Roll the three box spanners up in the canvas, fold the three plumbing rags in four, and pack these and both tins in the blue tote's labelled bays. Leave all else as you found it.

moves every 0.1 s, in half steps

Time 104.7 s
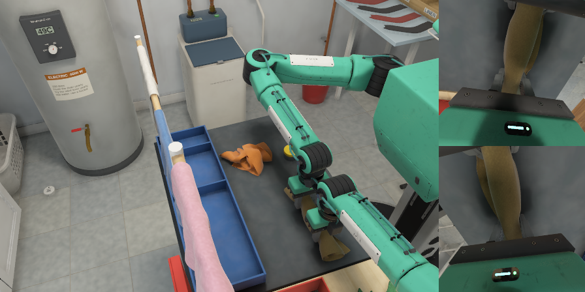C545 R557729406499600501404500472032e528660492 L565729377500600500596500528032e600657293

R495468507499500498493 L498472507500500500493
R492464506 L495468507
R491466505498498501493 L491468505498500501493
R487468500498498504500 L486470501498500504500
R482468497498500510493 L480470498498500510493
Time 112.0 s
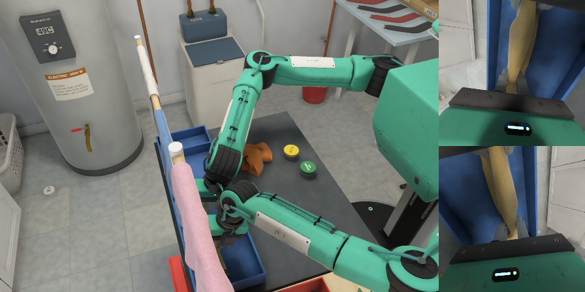C545 R478718392463592489411462474020e528658487 L486720362464593489589538526019e581656314

R513502503498498504500 L509500505499500506500
R513504503499498506500 L511502504499500506500
R513504503499498506500 L511502504499500506500
R513504503 L511502504499500506500
R513502503500500503500 L511500504498500507500
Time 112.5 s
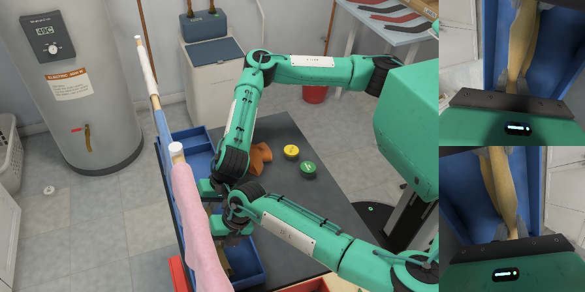C545 R481720393459590487413457474020e528658489 L489721363460591488587542526019e582657312

R513502503499500506500 L510500502498500507500
R513502503499498506500 L511500504499500506500
R513502503498498504500 L509500505499500506500
R513504503498498504500 L508502504499500506500
R511504501499498506500 L508502504499500506500
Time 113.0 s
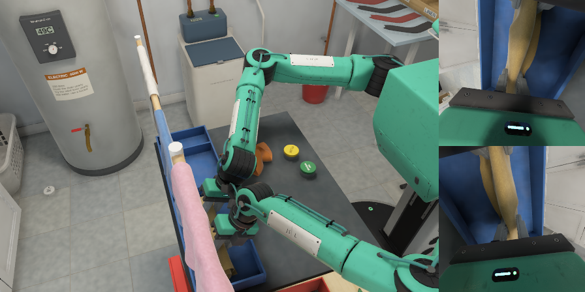C545 R483721394455588486415453475020e528659491 L491722364455588486585547525019e584657310

R511504501499498506500 L511502504499498506500
R513504503 L511502504498500507500
R513504503498498504500 L510502502499500506500
R511504501499498506500e500498500 L510502502499500506500
R511506501499498506500 L508502504498500507500
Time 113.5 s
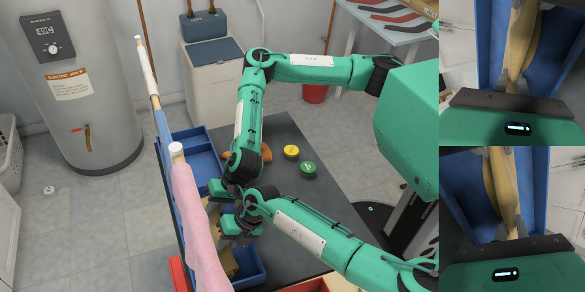C545 R485722394451586485418448476020e528659493 L493724365451586485583551524019e585657309

R513504503499498506500 L508504504498500507500
R513506503499500506500 L509504505499500506500
R511506501499498506500 L510506502499498506500
R510506500500498503500 L508506501
R499498498502500499500 L497498500500500500500
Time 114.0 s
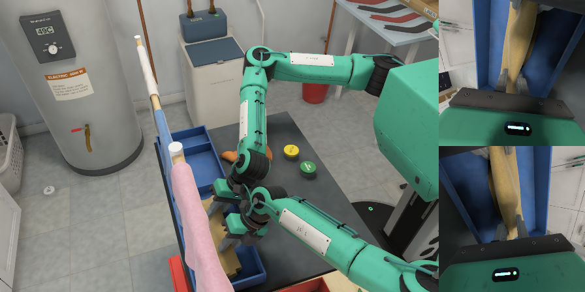C545 R487723395446583484421444477020e528659494 L495725365447583484580556524019e585657308

hold
hold
R503498500500498500500
hold
hold
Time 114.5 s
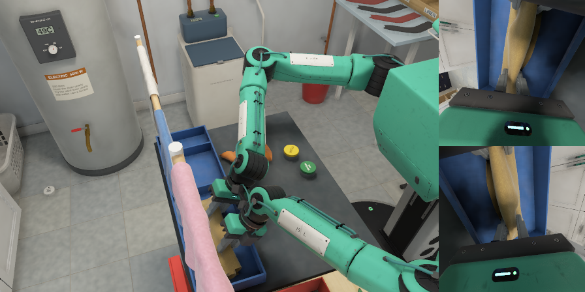C545 R486723395447583484420445477020e528659494 L494724365447584484580555523019e585657308

R503500500500498500510 L500500500501500502510
R503500500500498500504 L500500500501500502505
hold
hold
hold
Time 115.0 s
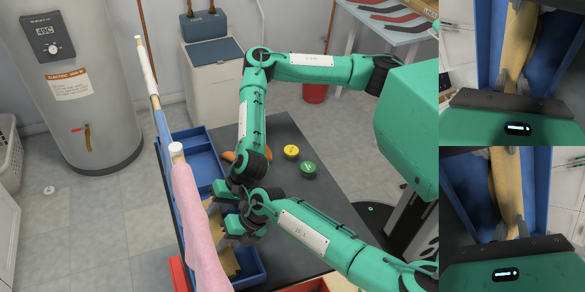C545 R486723394447583484420445476024e528659494 L494725365447583484580555524024e585658308

hold
hold
hold
hold
hold
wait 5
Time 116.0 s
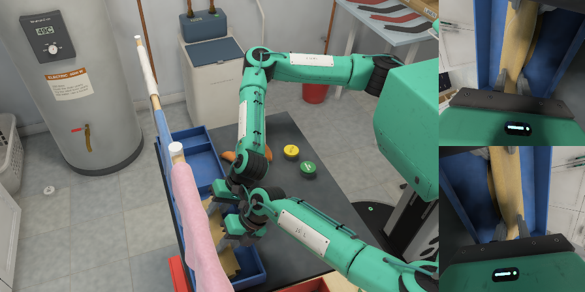C545 R486723395447583484420445476024e528659494 L494725365447583484580555524024e585658308

hold
hold
hold
hold
hold
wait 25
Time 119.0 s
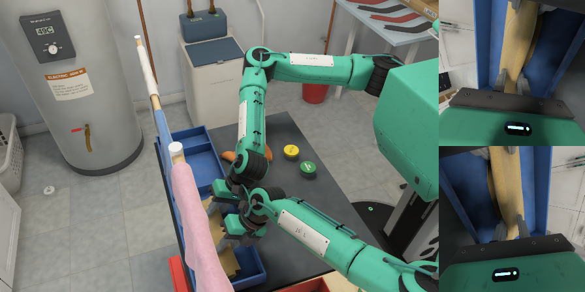C545 R486723394447583484420445476024e528659494 L494725365447583484580555524024e585658308

hold
hold
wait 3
R502498499500500500506 L503498500500500500506
R503496500 L503496500
R503494500500500500511 L504496502500500500506
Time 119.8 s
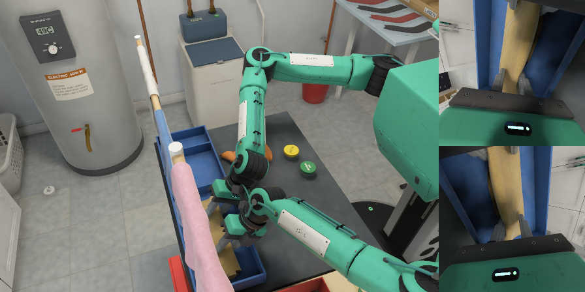C545 R487723394447583484420445476036e528659494 L494725365447583484580555524037e585658308

R504492502 L504494502
R505492503500500500505 L507490502500500500505
R508488504 L510486502
R513482503500500500503 L511482504500500500503
R515476503 L514476504
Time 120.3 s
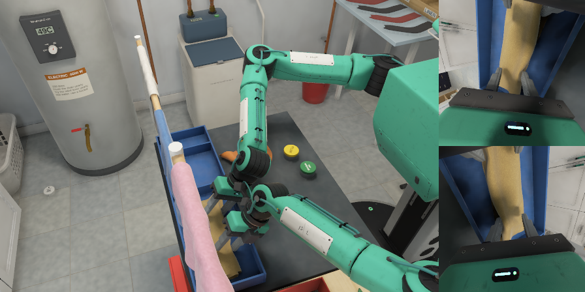C545 R488720395447583484420445476044e528657495 L496722366447584485580555524045e586656307

R517474505 L517474505
R517476505 L517476505
R517476505 L517476505
R518468506 L519468505
R521462506502500499503 L522462505500500497503
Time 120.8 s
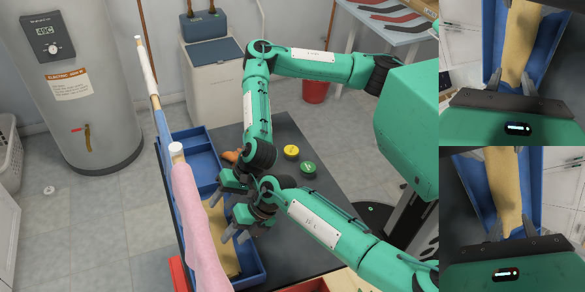C545 R492713396447583484420445476045e529654497 L500714367447584484580555524046e588653306

R523458507504498492500 L523458507501500492500
R519456505505498483500e503474497 L519458505504500486500e502474506
R515456506506500479500 L515456503508500481500
R514458504506500479503 L514458504506500479503
R513468503506500482500 L511468504505500483500
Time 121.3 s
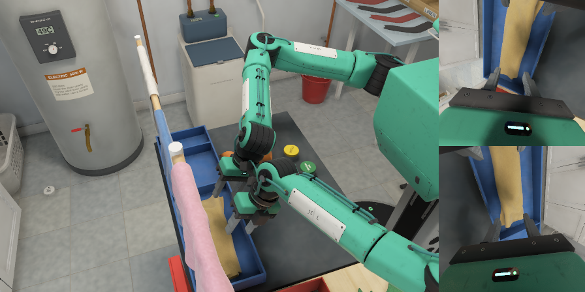C545 R497702398461591488413459473050e530648497 L505704368460591488587542526051e589646306

R508478501503500487500 L508478504504500489500
L506488501
R503496500
hold
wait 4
R503496500
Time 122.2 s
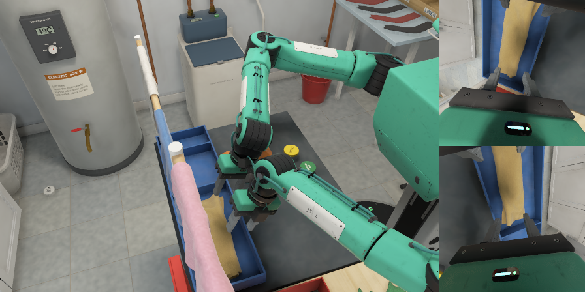C545 R497701398464593489411463473050e530647496 L505702368463592490588538527051e589645306

hold
hold
hold
R498496501498500504500 L499496498498500504500
R494490499498500510497 L496490495498500510497
R490482500494500521500 L492482491494500521500
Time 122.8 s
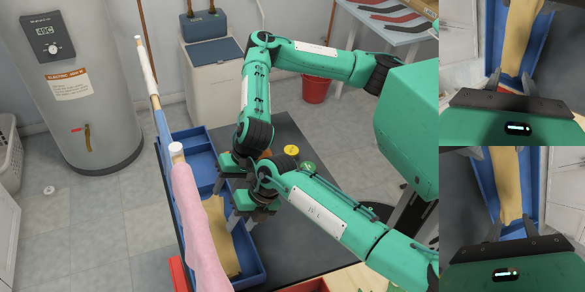C545 R496699397460591487413458473047e530646496 L504701367459590488586543526048e590645306

R484476500491500530500 L490476485491498530500
R480474501491500533500 L487472484491498533500
R482472499489498534500e504490512 L486470483489500534500
R482470499489500534500e504490512 L486472483489500534500e514492489
R483470501489500534496e503494510 L487472484491500533496
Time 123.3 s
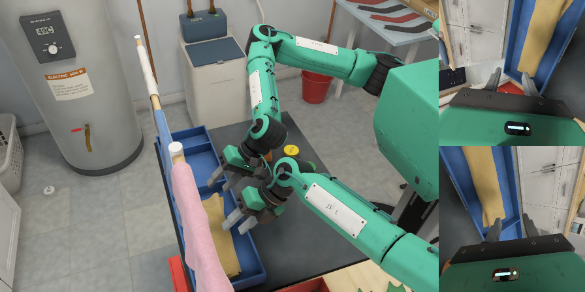C545 R491692397434573479431431479046e531643501 L500694363434572480569569521048e594643302

R483472501491500533500 L487470484491500533500
R484472500491500533500 L487472484489500534497
R483470498489500534500 L487472484489498534500
R484468500489500534497 L490468485489498534500
R486468501489500534500 L490468485489500534500
